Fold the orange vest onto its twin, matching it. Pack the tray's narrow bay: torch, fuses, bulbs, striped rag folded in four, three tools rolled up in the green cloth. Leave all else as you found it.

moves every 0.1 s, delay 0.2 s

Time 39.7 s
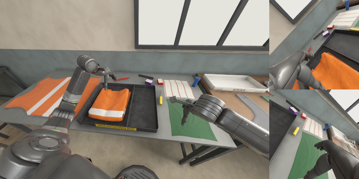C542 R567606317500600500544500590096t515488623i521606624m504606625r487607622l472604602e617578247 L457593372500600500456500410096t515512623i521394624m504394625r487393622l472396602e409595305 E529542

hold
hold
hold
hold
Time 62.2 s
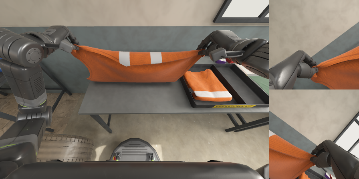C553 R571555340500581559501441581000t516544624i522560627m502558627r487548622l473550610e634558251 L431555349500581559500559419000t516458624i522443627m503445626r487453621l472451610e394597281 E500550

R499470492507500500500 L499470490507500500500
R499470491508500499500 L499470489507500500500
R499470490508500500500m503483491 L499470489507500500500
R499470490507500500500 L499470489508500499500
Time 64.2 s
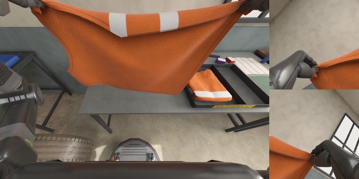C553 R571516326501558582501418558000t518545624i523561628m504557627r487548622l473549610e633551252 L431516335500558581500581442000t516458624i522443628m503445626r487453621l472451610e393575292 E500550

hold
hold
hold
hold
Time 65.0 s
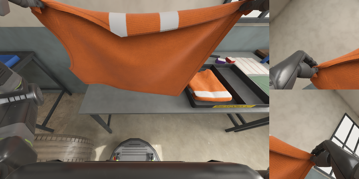C553 R571516326501558582501418558000t518545624i523561628m504557627r487548622l473549610e633551251 L431516335500558581500581442000t516458624i522443628m503445626r487453621l472451610e393575292 E500550

hold
hold
hold
hold
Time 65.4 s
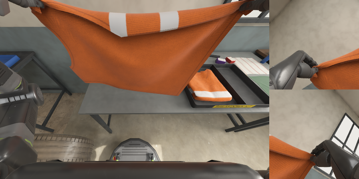C553 R571516326501558582501418558000t518545624i523561628m504557627r487548622l473549610e633551251 L431516335500558581500581442000t516458624i522443628m503445626r487453621l472451610e393575292 E500550

hold
hold
hold
hold
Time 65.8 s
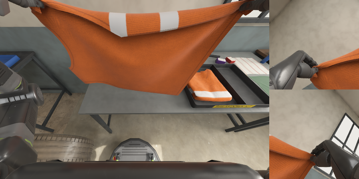C553 R571516326501558582501418558000t518545624i523561628m504557627r487548622l473549610e633551251 L431516335500558581500581442000t516458624i522443628m503445626r487453621l472451610e393575292 E500550

hold
hold
hold
hold
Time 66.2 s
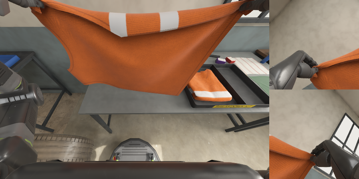C553 R571516326501558582501418558000t518545624i523561628m504557627r487548622l473549610e633551251 L431516335500558581500581442000t516458624i522443628m503445626r487453621l472451610e393575292 E500550

hold
hold
hold
hold
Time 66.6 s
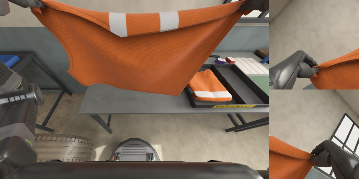C553 R571516326501558582501418558000t518545624i523561628m504557627r487548622l473549610e633551251 L431516335500558581500581442000t516458624i522443628m503445626r487453621l472451610e393575292 E500550

hold
hold
hold
hold
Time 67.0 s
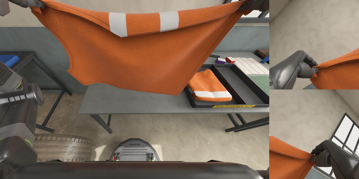C553 R571516326501558582501418558000t518545624i523561628m504557627r487548622l473549610e633551251 L431516335500558581500581442000t516458624i522443628m503445626r487453621l472451610e393575292 E500550

hold
hold
hold
hold
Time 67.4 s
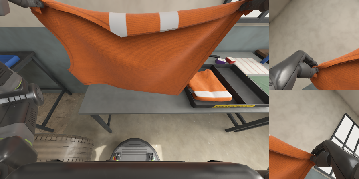C553 R571516326501558582501418558000t518545624i523561628m504557627r487548622l473549610e633551251 L431516335500558581500581442000t516458624i522443628m503445626r487453621l472451610e393575292 E500550

hold
hold
hold
hold
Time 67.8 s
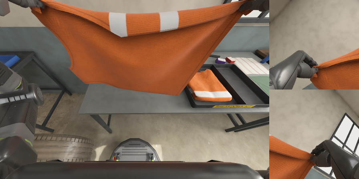C553 R571516326501558582501418558000t518545624i523561628m504557627r487548622l473549610e633551251 L431516335500558581500581442000t516458624i522443628m503445626r487453621l472451610e393575292 E500550

hold
hold
hold
hold
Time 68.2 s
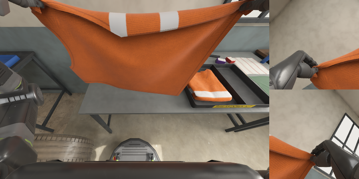C553 R571516326501558582501418558000t518545624i523561628m504557627r487548622l473549610e633551251 L431516335500558581500581442000t516458624i522443628m503445626r487453621l472451610e393575292 E500550

hold
hold
hold
hold
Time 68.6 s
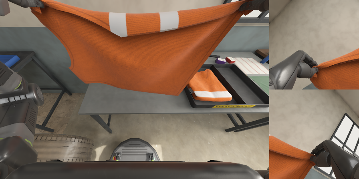C553 R571516326501558582501418558000t518545624i523561628m504557627r487548622l473549610e633551251 L431516335500558581500581442000t516458624i522443628m503445626r487453621l472451610e393575292 E500550

hold
hold
hold
hold
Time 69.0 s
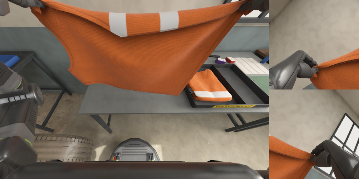C553 R571516326501558582501418558000t518545624i523561628m504557627r487548622l473549610e633551251 L431516335500558581500581442000t516458624i522443628m503445626r487453621l472451610e393575292 E500550

hold
hold
hold
hold
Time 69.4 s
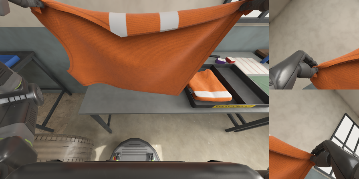C553 R571516326501558582501418558000t518545624i523561628m504557627r487548622l473549610e633551251 L431516335500558581500581442000t516458624i522443628m503445626r487453621l472451610e393575292 E500550

hold
hold
hold
hold
hold
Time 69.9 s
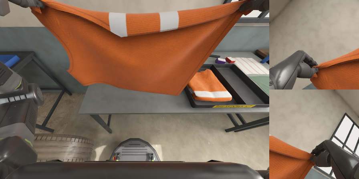C553 R571516326501558582501418558000t518545624i523561628m504557627r487548622l473549610e633551251 L431516335500558581500581442000t516458624i522443628m503445626r487453621l472451610e393575292 E500550

hold
hold
hold
hold
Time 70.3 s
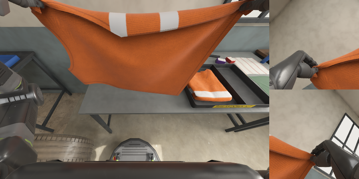C553 R571516326501558582501418558000t518545624i523561628m504557627r487548622l473549610e633551251 L431516335500558581500581442000t516458624i522443628m503445626r487453621l472451610e393575292 E500550

hold
hold
hold
hold
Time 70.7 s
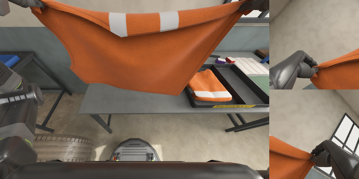C553 R571516326501558582501418558000t518545624i523561628m504557627r487548622l473549610e633551251 L431516335500558581500581442000t516458624i522443628m503445626r487453621l472451610e393575292 E500550

hold
hold
hold
hold
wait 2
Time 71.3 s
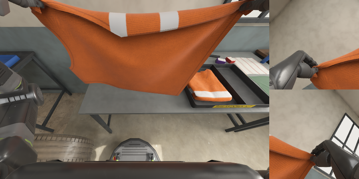C553 R571516326501558582501418558000t518545624i523561628m504557627r487548622l473549610e633551251 L431516335500558581500581442000t516458624i522443628m503445626r487453621l472451610e393575292 E500550

hold
hold
hold
hold
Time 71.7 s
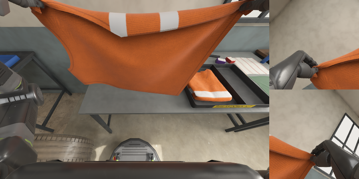C553 R571516326501558582501418558000t518545624i523561628m504557627r487548622l473549610e633551251 L431516335500558581500581442000t516458624i522443628m503445626r487453621l472451610e393575292 E500550

hold
hold
R499500500 L499502499
R499502500 L499506498
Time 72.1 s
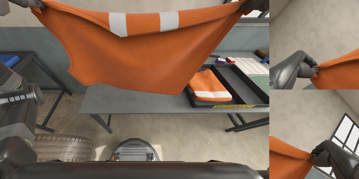C553 R571516326501558582501418558000t518545624i523561628m504557627r487548622l473549610e633551251 L431516335500558581500581442000t516458624i522443628m503445626r487453621l472451610e393575292 E500550

R499504499 L499510498499500500500
R500505499499500500500 L499513498498500500500
R500507499 L499517497497500500500
R500509500499499500500 L499521497496500500500
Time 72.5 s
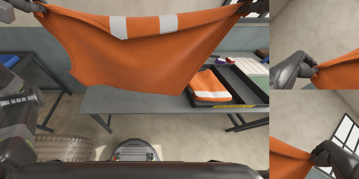C553 R571518326501558582501418558000t518545624i523561628m504557627r487548622l473549610e634552251 L430519334500559581500581441000t516458624i522443628m503445626r487453621l472451610e393577291 E500550

R499511500499499500500 L499523498496500500500
R499511500498500500500 L499523498496500499500
R499512500498500500500 L499523499496500499500
R500512501498500500500 L499523501496501500500
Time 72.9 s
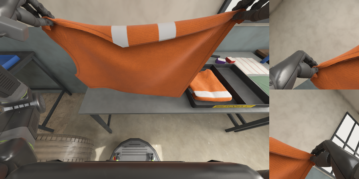C553 R571522326500559580500420559000t518545624i523561628m504557627r487548622l473549610e634552247 L430528333500563578500578437000t516458624i522443628m503445626r487453621l472451610e392583288 E500550

R500513507497500500500 L499520505496500500500
R500511514497500500500 L499516508496500500500
R500509520497500500500 L500511512
R500507523497500500500 L500508515498500500500
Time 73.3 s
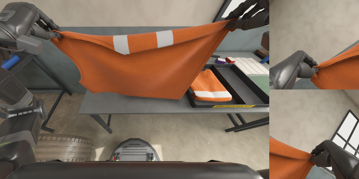C553 R571527328500562578500422562000t518545624i523561628m504557627r487548622l473549610e635553245 L430537334501567574500574433000t516458624i522443627m503445626r487453621l472451610e392590284 E500550

R500506524498500500500 L499507516498500500500
R499506523498500500500 L499507515
R499507522498500500500 L499508515499500500500
R500509521497500500500 L500509515498500500500
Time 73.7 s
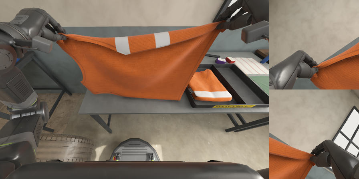C553 R571531337500565576500424565000t518545624i523561628m504557627r487548622l473549610e633555252 L430540340501570572500572430000t516458624i522443627m503445626r487453621l472451610e392593283 E500550

R500510521497500500500 L500511516497500500500
R500511520497500500500 L500512516497500500500
R500512519497500500500 L499513516498500500500
R500513519497500500500 L499514516498500500500
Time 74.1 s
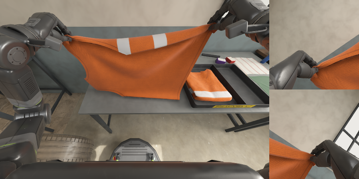C553 R571535346500569573500427569000t518545624i523561628m504557627r487548622l473549610e631557258 L430545346501572570500570428000t516458624i522443627m503445626r487453621l472451610e394595282 E500550

R500513518497500500500e496504509 L500514516497500500500
R499514517497500500500e496502508 L500514516497500500500
R499515517497501500500 L500515516497500500500
R500516516497501500500 L499516516497500500500
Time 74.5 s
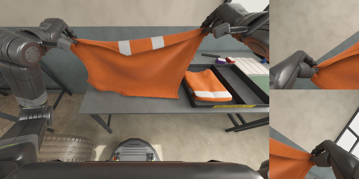C553 R571541354500572569500431572000t518545624i523560628m504557627r487548622l473549610e629560263 L430551354501575566500566425000t516458624i522443627m503445626r487453621l472451610e396598281 E500550

R500516515497500500500 L499516516497500500500
R500516515497500500500 L499516516497500500500
R499516514497500500500 L500516516497500500500
R500517513497500500500 L500516515497500500500
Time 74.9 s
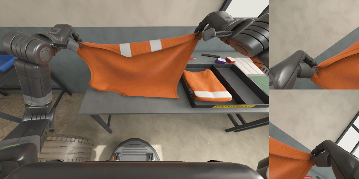C553 R571548360500575566500434575000t518545624i523560628m504557627r487548622l473549610e628562266 L430558360501577563500563423000t516458624i522443627m503445626r487453621l472451610e397600280 E500550

R500514511497500500500 L499514513498500500500
R499512508497500500500 L499512510498500500500
R499508505 L500508507
R500505503499500500500 L500505505499500500500
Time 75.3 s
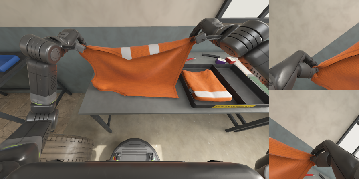C553 R571555366500578562500438578000t518545624i523560628m504557627r487548622l473549610e626565269 L430565366501580560499560420000t516458624i522443627m503446626r487453621l472451610e399602280 E500550

R500502501 L500502502
hold
L499499499
hold
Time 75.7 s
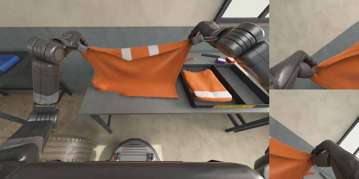C553 R571557367500579561500439579000t518545624i523560628m504557627r487548622l473549610e625565269 L431567368501580559499559420000t516458624i522443627m503446626r487453621l472451610e399603280 E500550

hold
hold
hold
L499498497
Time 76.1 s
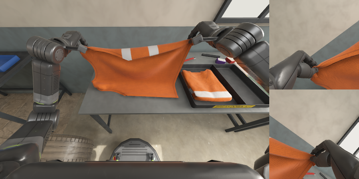C553 R571557367500579561500439579000t518545624i523560628m504557627r487548622l473549610e625565269 L431567368501581559499559420000t516458624i522443627m503446626r487453621l472451610e399603280 E500550

R500497498
hold
hold
hold
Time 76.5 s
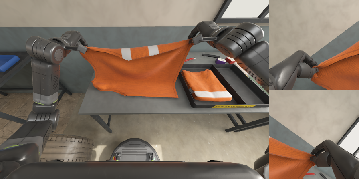C553 R571557367500579562500438579000t518545624i523560628m504557627r487548622l473549610e625565269 L430567367501580559499559420000t516458624i522443627m503446626r487453621l472451610e399603280 E500550

hold
hold
hold
hold
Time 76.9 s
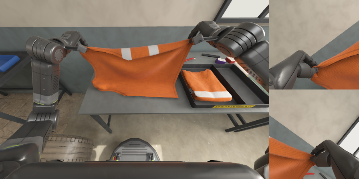C553 R571557367500579562500438579000t518545624i523560628m504557627r487548622l473549610e625565269 L430567367501581559499559419000t516458624i522443627m503446626r487453621l472451610e399603280 E500550

hold
hold
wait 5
B503500500
B513500500
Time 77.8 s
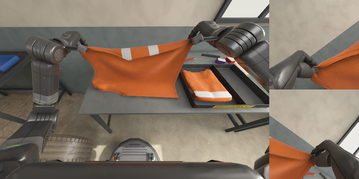C553 R571557367500579562500438579000t518545624i523560628m504557627r487548622l473549610e625565269 L430567367501581559499559419000t516458624i522443627m503446626r487453621l472451610e399603280 E500550

B526500500
L500502504499500500500 B536500500
B538500500
B529500500
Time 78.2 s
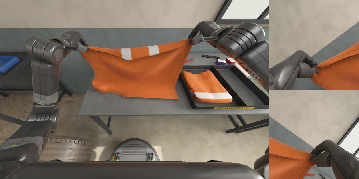C553 R571556369500578562500438578000t518545624i523560628m504557627r487548622l473549610e625565273 L430566369501580560499560420000t516458624i522443627m503446626r487453621l472451610e399603284 E500550

B514500500
hold
L499493489
hold
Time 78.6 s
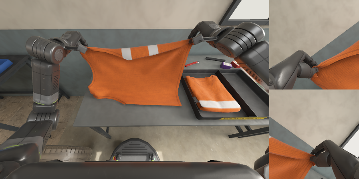C554 R573554369501579561501439579000t518544624i523560628m504557627r487548622l473549610e627561269 L433564370501581558499558419000t516458624i522443627m503446626r487453621l472451610e401598281 E500550

R499502505
hold
hold
hold
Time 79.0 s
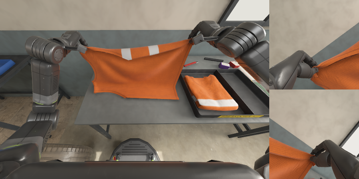C553 R574553369501579562501438579000t518545624i523560628m504557627r487548622l473549610e628562273 L433563371501581559499559419000t516458624i522443627m503446626r487453621l472451610e402599284 E500550

hold
hold
hold
hold
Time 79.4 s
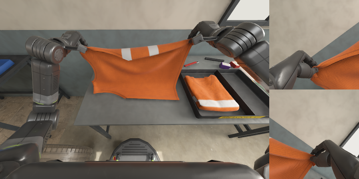C554 R572554366501579562501438579000t518545624i523560628m504557627r487548622l473549610e626563269 L432564369501581559499559419000t516458624i522443627m503446626r487453621l472451610e399600281 E500550

hold
hold
hold
hold
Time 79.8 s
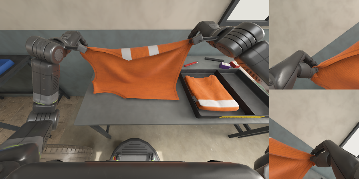C554 R572554367501579561501439579000t518545624i523560628m504557627r487548622l473549610e626563269 L432564369501581559499559419000t516458624i522443627m503446626r487453621l472451610e399600282 E500550

hold
hold
hold
hold
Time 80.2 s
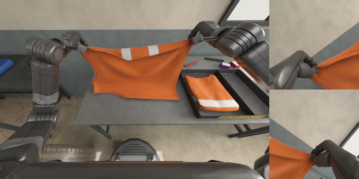C554 R572554367501579562501438579000t518545624i523560628m504557627r487548622l473549610e626563269 L432564369501581559499559419000t516458624i522443627m503446626r487453621l472451610e399600282 E500550

hold
hold
hold
hold
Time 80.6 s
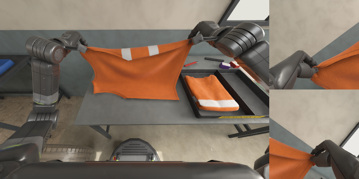C554 R572554367501579562501438579000t518545624i523560628m504557627r487548622l473549610e626563269 L432564369501581559499559419000t516458624i522443627m503446626r487453621l472451610e399600282 E500550

hold
hold
hold
hold
